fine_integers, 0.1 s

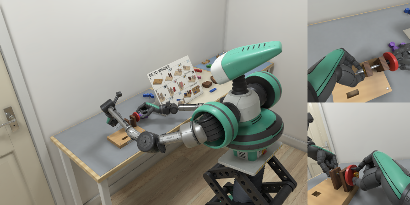R 656 128 880, 24 89 -40, 86 -1 51, 9, tips 15 30 124, 16 63 126, 7 44 74, -10 40 66, -21 39 60. L 657 248 878, -30 -50 -81, -94 0 34, 3, tips 15 -33 124, 16 -58 126, 7 -45 63, -10 -43 55, -22 -42 51. Base. Camera -470 1009 1773, 65 -58 -50, -69 -72 -6
65610,12804,87955,-13717,-18979,-14404,857,1474,2985,12434,1571,6308,12551,667,4374,7389,-1021,4030,6585,-2143,3908,5972,65736,24792,87785,18691,-17045,1648,292,1527,-3339,12405,1591,-5781,12574,660,-4482,6274,-979,-4267,5548,-2184,-4208,5068,0,0,0

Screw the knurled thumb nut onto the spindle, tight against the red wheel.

65573,12830,87940,-13959,-18463,-13743,103,1577,3785,12235,1618,5830,12349,617,4373,7231,-1017,4029,6376,-2092,3908,5764,65724,24817,87768,18682,-17052,1647,0,1716,-5437,11609,1996,-3610,11667,655,-4490,6276,-990,-4289,5518,-2148,-4208,5069,-4,-4,-2
